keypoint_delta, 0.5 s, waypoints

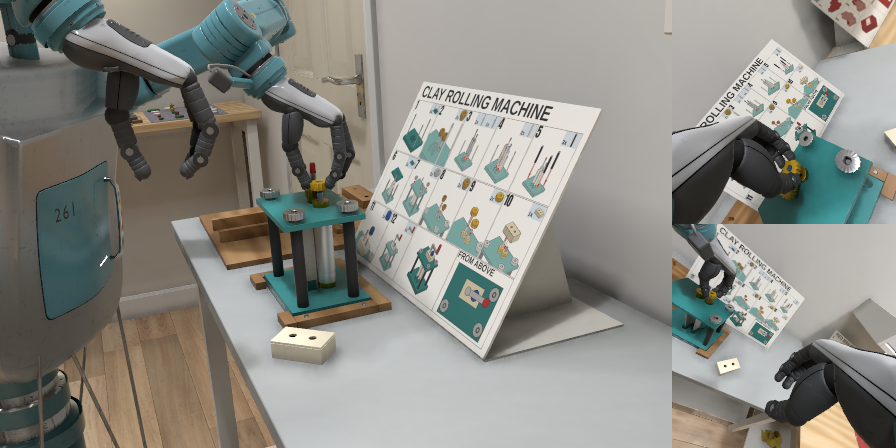R -172 131 665, 0 100 0, 100 0 8, 28, tips 15 25 124, 24 68 125, 6 68 125. L -40 221 939, 0 100 0, -100 0 2, 16, tips 14 -30 125, 24 -61 125, 6 -62 125. Base. Camera 393, -2 29 96, 100 8 0

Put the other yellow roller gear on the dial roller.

R500500500499500500499500500t500499500i500500500m500500500 L500513500515500501486500501t501483495i499507498m500508497 B500500500
